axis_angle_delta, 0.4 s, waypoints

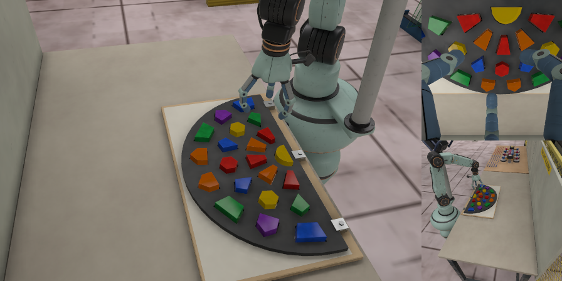R 266 263 196, 0 0 -100, 50 86 0, 81, tips 0 -48 147, 42 24 147, -42 25 146. Base. Camera 583 918 742, -19 -70 -69, -97 24 2

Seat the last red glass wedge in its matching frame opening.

done
